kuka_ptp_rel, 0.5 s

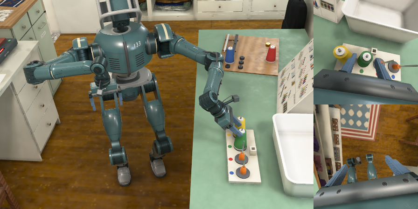R joints 111 41 -89 111 -70 98 -108, 392 -140 209, 0 0 -100, 0 -100 0, 110. L joints 87 35 -84 65 -134 98 95, 631 390 125, 22 61 -76, 94 -34 0, 54. Torso joints 309. Base. Camera 1617 -135 1168, -76 14 -63, 23 97 -7

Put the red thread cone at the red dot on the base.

R: PTP_REL {A1 -0.01, A2 0.03, A3 0.00, A4 -0.02, A5 0.00, A6 0.00, A7 -0.05}
L: PTP_REL {A1 1.36, A2 17.41, A3 2.98, A4 19.96, A5 3.50, A6 5.92, A7 0.21}
